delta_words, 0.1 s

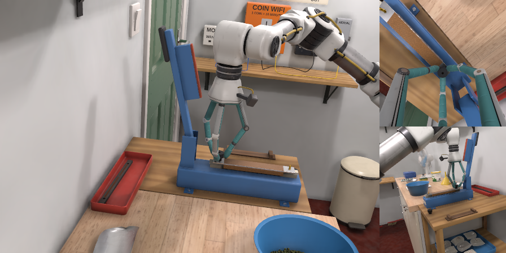R 110 452 911, 0 100 0, -98 0 -18, 19, tips 0 -16 199, 14 8 199, -14 8 199. Camera 545, 3 39 92, 100 -8 0

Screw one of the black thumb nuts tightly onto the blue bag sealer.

R up 1 cw 39 close 15t500508498i490495496m507493497
